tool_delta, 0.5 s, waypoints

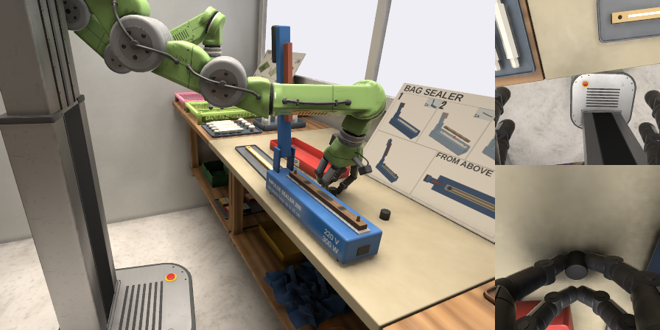R 230 361 720, -11 96 27, -92 0 -39, 14, tips 18 -16 146, 18 14 146, -18 5 146, -18 -6 146. L -115 212 1074, 0 100 0, 22 0 -97, 126, tips 18 74 147, 18 -74 147, -18 -74 147, -18 74 147. Base. Camera 381, 1 39 92, 100 -3 0

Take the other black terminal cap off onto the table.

R500500501500500500512t500492500i500508500m500509501r500491501 L500500500500500500500 B500500500
